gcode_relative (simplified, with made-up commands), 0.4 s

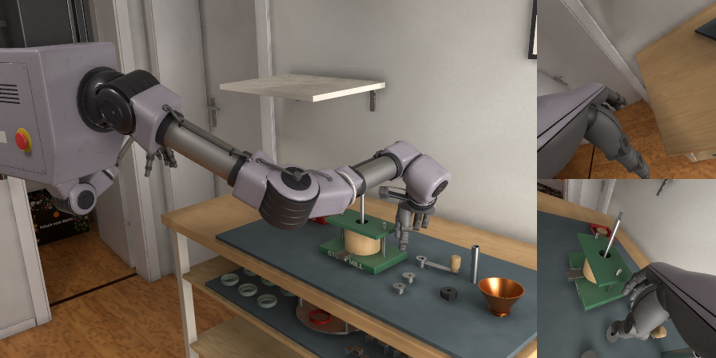R 476 -590 111, -1 14 -99, 92 40 4, 47, tips 15 15 125, 23 77 126, 5 77 125, -11 40 66, -27 38 59. L 556 281 150, 0 0 -100, -100 0 0, 96, tips 15 12 123, 26 -105 124, 5 -106 125, -16 -106 122, -40 -102 103. Base. Camera -636 -1012 641, 77 55 -30, 57 -82 -5

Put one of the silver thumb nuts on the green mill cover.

T1 G91 G1 X-7.6 Y-16.4 Z-37.9 A-5.5 B-1.0 C12.4 S42.1
T1 M100 (thumb) 0.0 3.6 -0.4
T1 M100 (index) -0.5 -0.2 -0.6
T1 M100 (middle) 0.0 -2.7 0.5
T1 M100 (ring) -0.2 1.2 -0.7
T1 M100 (little) -0.3 -1.1 0.1
